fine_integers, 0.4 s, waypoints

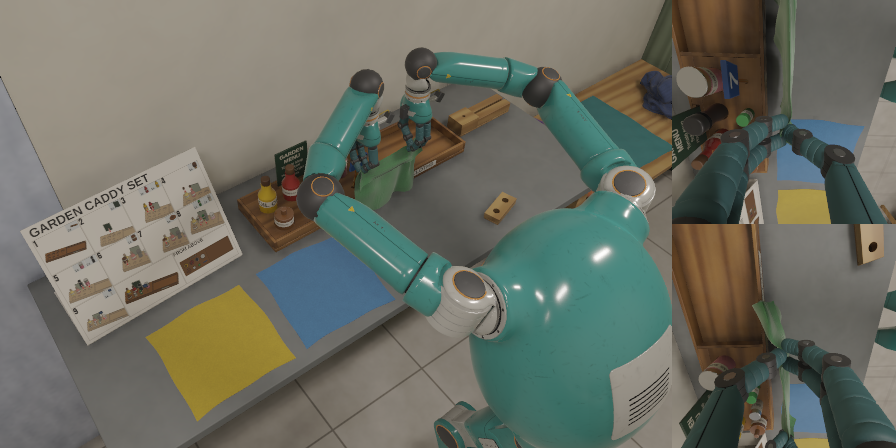R 547 -58 1024, 0 0 -100, -100 -4 0, 0, tips 0 -5 146, 12 5 147, -12 5 146. L 548 93 1026, 0 0 -100, -100 1 0, 0, tips 0 6 145, 12 -3 148, -12 -3 146. Base. Camera -344 795 2074, 55 -38 -74, -57 -82 0
54730,-5811,102369,-22625,21768,-75,0,0,-544,14564,1151,503,14674,-1152,461,14649,54776,9313,102640,-22109,22302,-60,0,0,628,14547,1152,-349,14762,-1151,-328,14607,0,0,0

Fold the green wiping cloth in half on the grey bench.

51806,-5914,99742,-22648,21760,60,0,0,2584,12415,1152,-1950,13235,-1151,-1908,13274,51886,9380,99982,-22120,22302,-52,0,0,-2460,12491,1152,2321,13176,-1151,1862,13315,23,0,0
